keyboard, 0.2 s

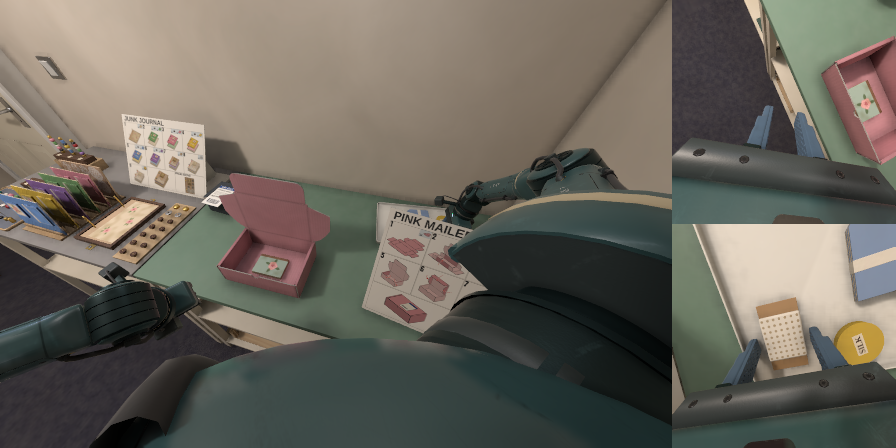R 382 613 527, -20 98 4, 18 0 98, 67. L -333 463 195, -31 87 37, 78 1 62, 30. Base. Head -33 46. Camera 631, 0 72 69, 100 0 0

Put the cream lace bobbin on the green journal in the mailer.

R> f1
